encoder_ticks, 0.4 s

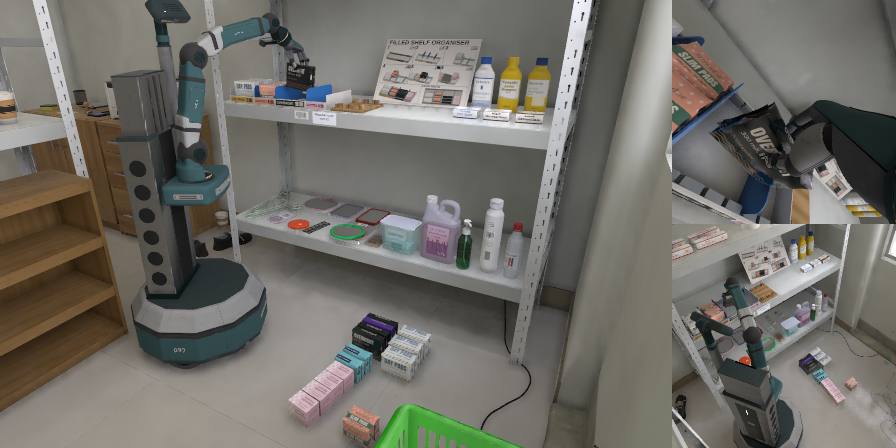R joints -44 3 75 55 -17, 442 379 1089, 26 1 -97, 53 84 15, 17, tips 15 31 124, 21 63 125, 4 64 125. Torso joints 345. Base. Camera 683 -1653 1253, -4 92 -40, 100 4 -1
1545,2079,2904,2675,1859,17,15,31,124,21,63,125,4,64,125,345,0,0,2048

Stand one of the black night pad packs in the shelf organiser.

1534,2047,2992,2631,1830,0,15,38,122,21,59,124,4,62,125,345,0,0,2048
